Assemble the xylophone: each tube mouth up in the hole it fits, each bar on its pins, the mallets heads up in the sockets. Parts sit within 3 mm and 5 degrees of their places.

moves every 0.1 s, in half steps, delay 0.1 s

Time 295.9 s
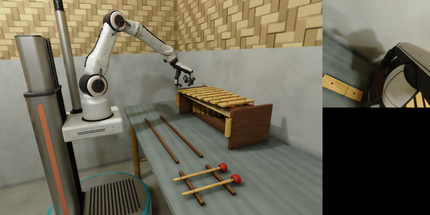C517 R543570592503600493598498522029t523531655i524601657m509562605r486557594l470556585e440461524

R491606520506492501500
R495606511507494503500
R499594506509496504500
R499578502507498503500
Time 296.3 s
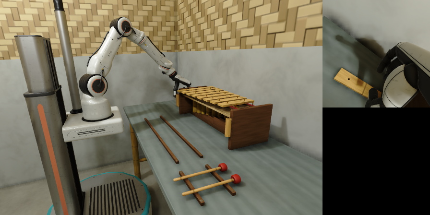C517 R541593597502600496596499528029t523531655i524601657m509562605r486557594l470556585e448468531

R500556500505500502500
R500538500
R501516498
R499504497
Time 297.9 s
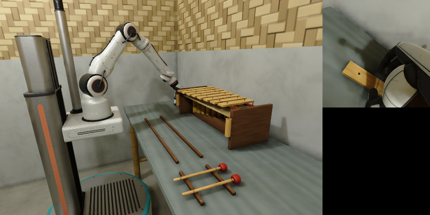C517 R541604598500600500596500528029t523531655i524601657m509562605r486557594l470556585e451471533

R497510497
R499510497
R501508498
R499508497
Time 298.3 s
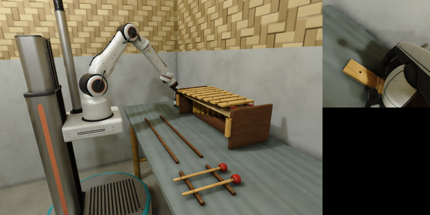C517 R541607597500600500596500528029t523531655i524601657m509562605r486557594l470556585e452472534

R498508499
R498510499
R499508497
R499502497
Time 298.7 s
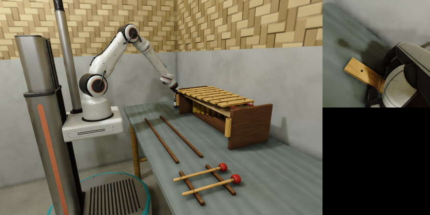C517 R541609597501600500596499528029t523531655i524601657m509562605r486557594l470556585e453473535

R499498497i499501500
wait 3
Ri500501500
hold
Rt500504499i500496500
Rt501510499i501490500
Rt500501500i500499499
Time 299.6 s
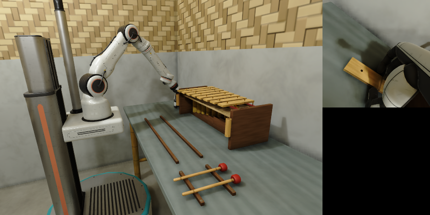C517 R541609597501600500596499528023t523536655i524597657m509562605r486557594l470556585e453473535

Rt501508498i501492497m500500498r500501497l500500498
Rt502515495i503486494m500499495r500500496l501500496
Rt503522491i504479491r500500496
Rt502520492m500500495r500500496l501501496
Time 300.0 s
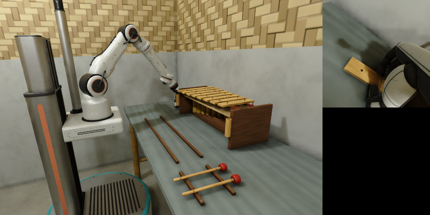C517 R541609597500600500596500528018t524539654i525594655m509561601r486557590l470556581e453473535

Rt502521492i503480492m500500495r500500496l501501496
Rm500500496r500501496
Ri503480491m500500496r500501496l500501497
Rt502521491m500500496r500501496l500501497
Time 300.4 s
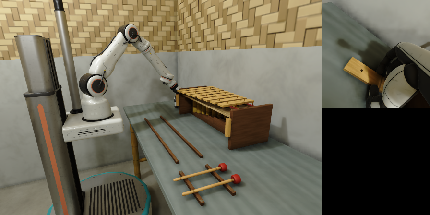C517 R541609597500600500596500528017t524539655i524594656m509561595r486558585l470557577e453473535

R499494497
R499480497m500501496r500501497l500501497
R499458497
R498434499497500497500m500502498r499502498l500501498
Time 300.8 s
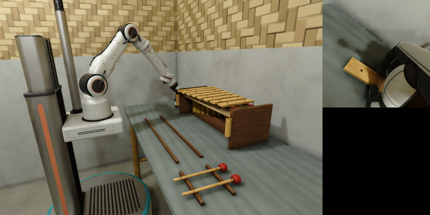C517 R541605597501600500596499528018t524539655i524594656m509562590r486558581l469559573e451471533

R498416499495500496500
R496402498493502495500
R497390497493504495500m500501499r500502499
R498384495493504495500
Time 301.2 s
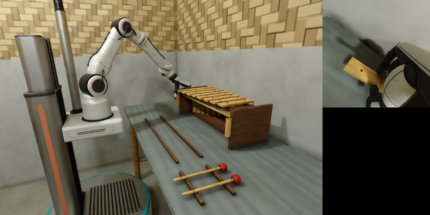C517 R541584597505600496596496527018t524539655i524594656m509564589r486560580l469559572e443464528

R501386494493504497500
R501386494
R501388492497504501500
R502386486499506502500
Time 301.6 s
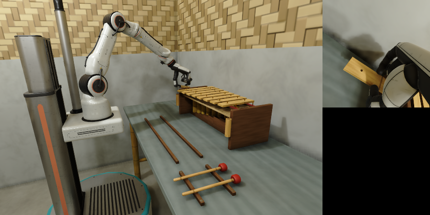C517 R541561596507600493597495524019t524539655i524594656m509564589r486561580l469559572e436458522

R504386482500506504500
R508384477502504505500
R510388472502506505500
R513390462503508508500
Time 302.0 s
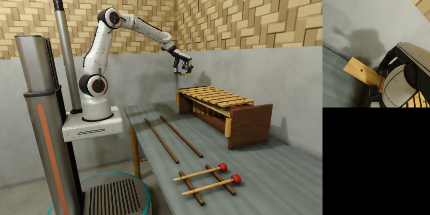C517 R543537591504600494598498520019t524539655i524594656m509564589r486561580l469559572e432455517

R515400452505510509500
R520418439505514509500
R525446428503518508500
R528476416501522507500
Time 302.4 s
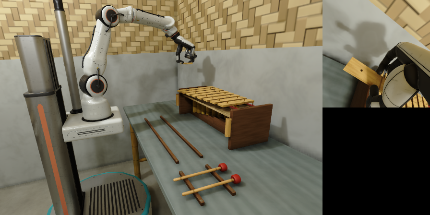C517 R546520580497600498599503510019t524539655i524594656m509564589r486561580l469559572e431454512

R532498407499526506500
R535514402498530505500
R536520394496532505500
R535524395497532503500
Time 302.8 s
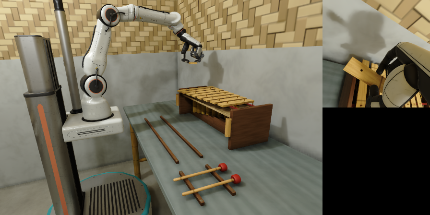C517 R553522559492600499599508489019t524539655i524594656m509564589r486561580l469559572e434454509

R536522394495534502500
R534522393495534502500
R534522393495534502500
R535522395496532500500
